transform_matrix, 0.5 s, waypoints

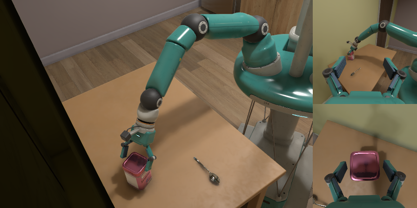R 732 -363 109, 58 -2 -82, -4 -100 0, 93. L 403 71 395, 26 -96 -7, -97 -25 -7, 96. Camera 1115 51 890, -58 -44 -68, -53 85 -10
right matrix: 0.817 -0.036 0.576 0.732 -0.028 -0.999 -0.022 -0.363 0.576 0.001 -0.817 0.109; gripper: 0.093
left matrix: -0.051 -0.965 0.256 0.403 -0.086 -0.251 -0.964 0.071 0.995 -0.071 -0.070 0.395; gripper: 0.096

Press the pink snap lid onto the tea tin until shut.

right matrix: 0.817 -0.036 0.575 0.732 -0.028 -0.999 -0.021 -0.363 0.576 0.001 -0.818 0.109; gripper: 0.072
left matrix: -0.051 -0.965 0.255 0.402 -0.086 -0.251 -0.964 0.071 0.995 -0.071 -0.070 0.395
